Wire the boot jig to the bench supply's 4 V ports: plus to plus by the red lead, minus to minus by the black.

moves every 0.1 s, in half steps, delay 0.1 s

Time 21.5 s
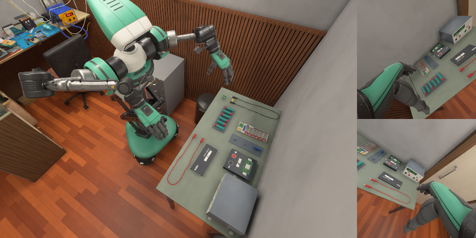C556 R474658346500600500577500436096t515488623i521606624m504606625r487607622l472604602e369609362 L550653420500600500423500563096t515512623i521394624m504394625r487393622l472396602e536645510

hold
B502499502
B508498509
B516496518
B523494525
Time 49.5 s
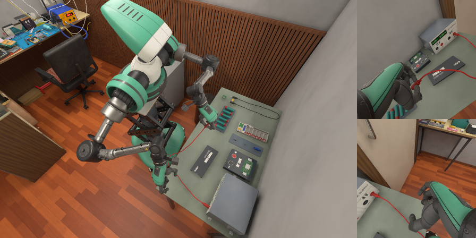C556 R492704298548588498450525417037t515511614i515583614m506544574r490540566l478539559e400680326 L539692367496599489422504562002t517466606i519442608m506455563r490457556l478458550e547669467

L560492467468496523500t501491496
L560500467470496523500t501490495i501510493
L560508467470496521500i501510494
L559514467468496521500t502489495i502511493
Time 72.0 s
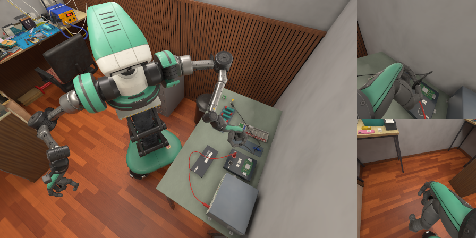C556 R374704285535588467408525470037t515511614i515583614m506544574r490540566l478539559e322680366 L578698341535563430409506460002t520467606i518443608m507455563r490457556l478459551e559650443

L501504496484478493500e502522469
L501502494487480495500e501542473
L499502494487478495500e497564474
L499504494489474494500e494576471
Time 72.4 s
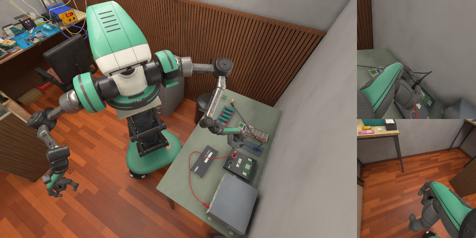C556 R374704285535588467408525470037t515511614i515583614m506544574r490540566l478539559e322680366 L578698340549553431416505445002t520467606i518443608m507455563r490457556l478459551e559659437

L501504494489472494500t500495498i502508496e489572466
L498504490489470494500t500494498e481576457
L498502490488468492500t499495498i501507496e476572452
L497504495491476494500t500495498e480550463
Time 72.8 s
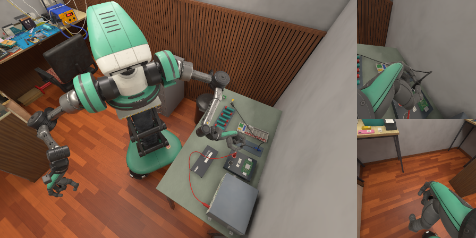C556 R374704285535588467408525470037t515511614i515583614m506544574r490540566l478539559e322680366 L579698339565545439431503428002t520467607i519443608m507455563r490457556l478459551e555674428

L497502496495484497500t500496498
L499498496495488497500i501506496e490520480
L496496489495490495500e481536479
L488494480495494495500e455582479
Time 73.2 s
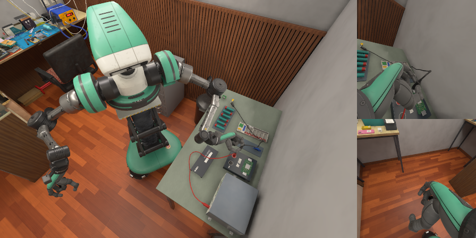C556 R374704285535588467408525470037t515511614i515583614m506544574r490540566l478539559e322680366 L579698337573541445439501421002t520467607i518443608m507455563r490457556l478459551e552681423

L497500495497488496500e432614488
L508510511498482498500t499495498i501507496e438588488
L506508509497482496500t500493497i502508495e462544483
L500500500497490496500t499495498i501507496e478518484
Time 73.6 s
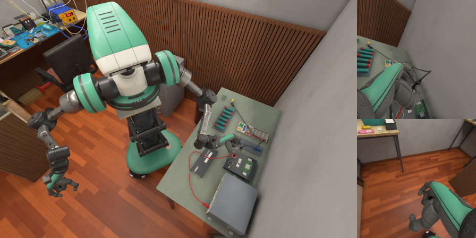C556 R374704285535588467408525470037t515511614i515583614m506544574r490540566l478539559e322680366 L579699337579538452448500414002t520467606i519443608m507455563r490457556l478459551e540698419

Lt499496498i501506496
Le491510498
hold
hold
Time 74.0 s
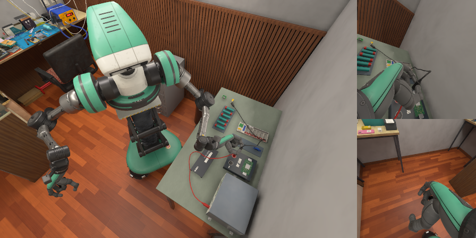C556 R374704285535588467408525470037t515511614i515583614m506544574r490540566l478539559e322680366 L579699337579538452449500414002t520467606i518443608m507455563r490457556l478459551e538700418

hold
hold
L486504482501500496500e477514480
L473512467503500493500e460524465
L468530466503500495500t499495498e450532468
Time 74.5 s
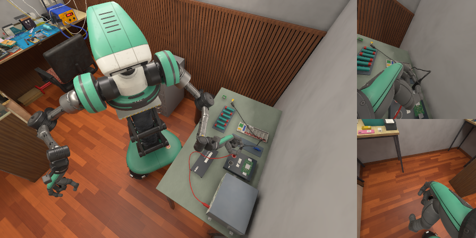C556 R374704285535588467408525470037t515511614i515583614m506544574r490540566l478539559e322680366 L577700335580537453449502414002t520467606i518443608m507455563r490457556l478459551e534703415

L476544474504500497500t499496499e449536480
L485554489502500498500e448538495
L494554499e452536504
L496554503t499495498i501506497e457530507
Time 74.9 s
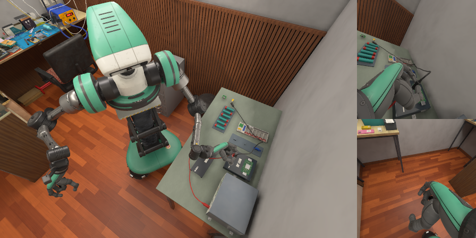C556 R374704285535588467408525470037t515511614i515583614m506544574r490540566l478539559e322680366 L573709330581536454449504414003t520467607i518443608m507455563r490457556l478459551e523711413

L496552503t498494497e462524506
L498542502e470518504
L498530502e478512503
L500516502e484508501
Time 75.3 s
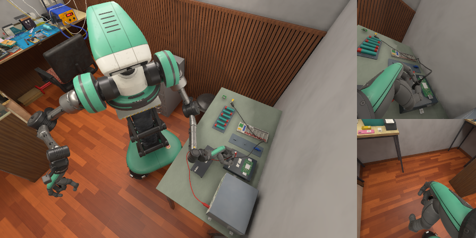C556 R374704285535588467408526470037t515511614i515583614m506544574r490540566l478539559e322680366 L572719331581536454449504414003t518467607i518443608m507455563r490457556l478459551e516715414

L500506500t500494497i502507496e485506499
Lt500492497i502508496e487506499
L500502500t500491496i502510495
Lt500494498i500507497
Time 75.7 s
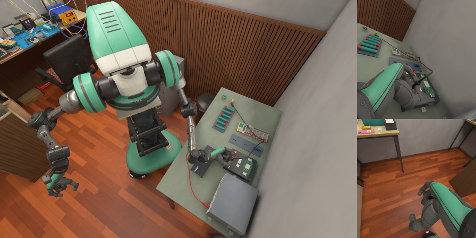C556 R374704285535588467408525470037t515511614i515583614m506544574r490540566l478539559e322680366 L572721331581536454449504414002t518466606i520443609m507455563r490457556l478459551e514716414

Lt500494497
hold
hold
hold
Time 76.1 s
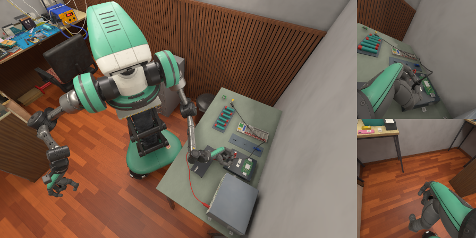C556 R374704285535588467408525470037t515511614i515583614m506544574r490540566l478539559e322680366 L572721331581536454449504414002t518466607i518443609m507455563r490457556l478459551e514716414

hold
L504496501495500505500
L508496500492500510500
L508504500494500509500
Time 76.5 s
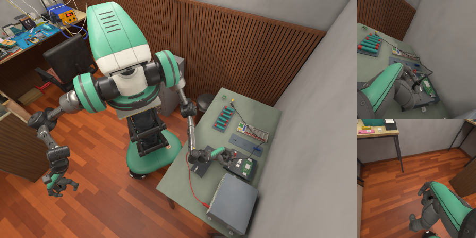C556 R374704285535588467408526470037t515511614i515583614m506544574r490540566l478539559e322680366 L573721331580537453449501414002t518466606i518443609m507455563r490457556l478459551e514716414

L504510499495500505500
L502508500
L502504500
hold
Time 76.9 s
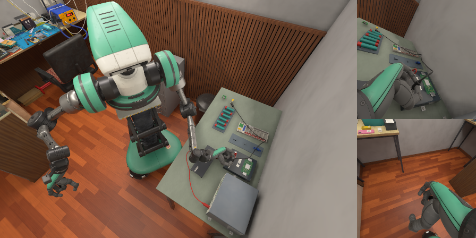C556 R374704285535588467408526470037t515511614i515583614m506544574r490540566l478539559e322680366 L573722330579538452449497414002t518466606i518443609m507455563r490457556l478459551e513716414

hold
hold
hold
L500504502502500502500
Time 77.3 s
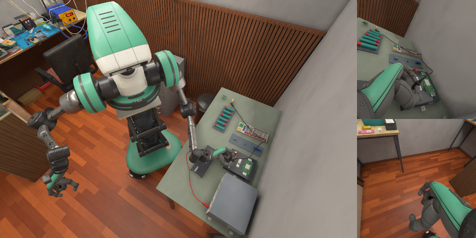C556 R374704285535588467408526470037t515511614i515583614m506544574r490540566l478539559e322680366 L574722330579538452449497414002t518466606i518443609m507455563r490457556l478459551e513716414

L500508502503500504500
L500510500503500504500
L500510500
L498510502t500493497i502508496
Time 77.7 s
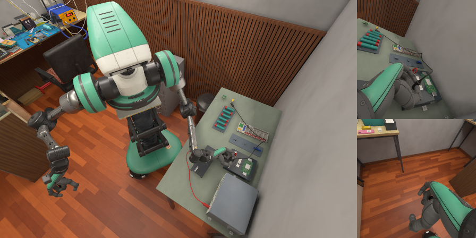C556 R374704285535588467408526470037t515511614i515583614m506544574r490540566l478539559e322680366 L574724330578540453449498414002t518466606i518443609m507455563r490457556l478459551e513716413

L498512502t500492497i502509495
L498514500t500491496i502510494
L500516500t500489495i502511493
L500514500t500488494i502512492
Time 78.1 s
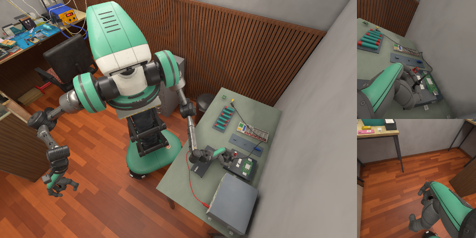C556 R374704285535588467408526470037t515511614i515583614m506544574r490540566l478539559e322680366 L573725331578540453449498414002t519466607i519443609m507455563r489457556l478459551e512716414

L502512500t500487493i501513492
hold
hold
hold
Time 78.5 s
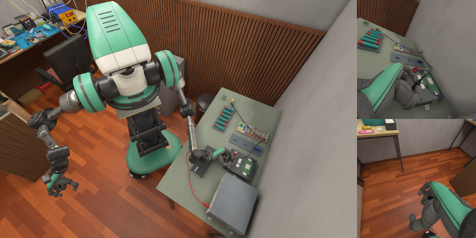C556 R374704286535588467408526470037t515511614i515583614m506544574r490540566l478539559e322680366 L573726331578540453449498414002t519466607i518443609m507455563r490457555l478459550e512716414

hold
hold
hold
hold
